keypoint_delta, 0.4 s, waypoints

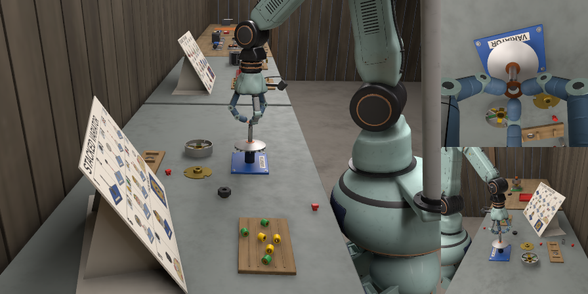R 86 379 1149, 1 100 -2, -71 -1 -70, 19, tips 0 -19 132, 15 9 133, -15 8 132. Base. Camera 512, 0 37 93, 100 0 0

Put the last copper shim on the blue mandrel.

R501507501489499489510500510t500502498i495497497m505497497 B499499500
